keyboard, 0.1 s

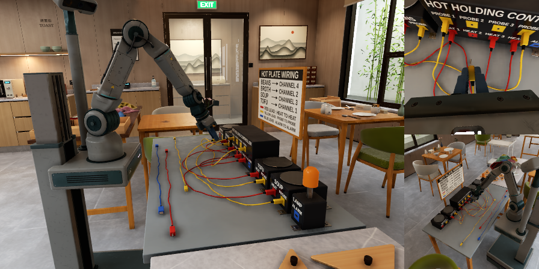R 54 320 1207, 45 87 20, 41 0 -91, 12. Base. Camera 441, -1 24 97, 100 3 0

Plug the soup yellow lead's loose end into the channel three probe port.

> d11 f5 s7 e4 x12
